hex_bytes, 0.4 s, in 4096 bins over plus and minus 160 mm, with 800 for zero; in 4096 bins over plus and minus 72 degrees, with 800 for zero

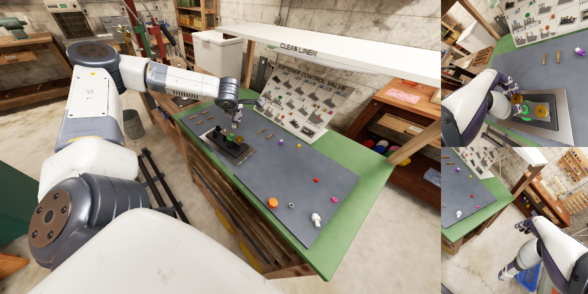R 420 206 -97, 0 100 0, 60 0 80, 96, tips 15 -12 123, 21 106 124, 4 106 125, -13 107 122, -28 104 102. L 65 404 511, 1 100 1, -28 1 -96, 17, tips 15 -30 124, 24 -62 125, 6 -62 125, -10 -42 56, -22 -41 51. Base. Head 37 47. Camera 1401, 0 73 68, 100 0 0

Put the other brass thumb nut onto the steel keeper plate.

8008008008008008000008008008008008008008008008008008008008008008006347A08BD8027F96D7F8B800800800800800800800800800800800800800800800800800800800800
